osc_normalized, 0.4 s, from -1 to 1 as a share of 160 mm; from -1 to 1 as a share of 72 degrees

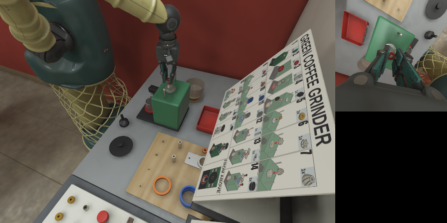R 646 -153 1032, 0 0 -100, -99 -15 0, 17. Camera 878 -715 1491, -26 61 -75, 93 37 -2

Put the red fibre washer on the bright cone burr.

[0.012, 0.045, -0.029, -0.002, -0.003, 0.000, 0.85]
